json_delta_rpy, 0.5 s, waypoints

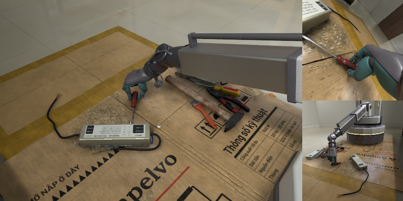R 855 -26 25, 7 -3 -100, 82 57 4, 21, tips 12 31 122, 24 66 123, 4 68 123, -8 29 65, -17 31 57. Camera 325 434 655, 51 -53 -68, -72 -69 0

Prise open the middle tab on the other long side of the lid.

{"arm": {"position": {"x": 0.1, "y": 0.4, "z": -0.1}, "rotation": {"roll": 0.0, "pitch": 0.0, "yaw": 0.1}, "grip": 0.50, "thumb": {"thumb_x": 2.2, "thumb_y": -12.7, "thumb_z": -0.7}, "index": {"index_x": 0.0, "index_y": 13.7, "index_z": -0.6}, "middle": {"middle_x": 1.2, "middle_y": 13.5, "middle_z": -0.9}, "ring": {"ring_x": -0.7, "ring_y": 0.9, "ring_z": 9.1}, "little": {"little_x": -0.3, "little_y": -0.1, "little_z": 6.7}}}
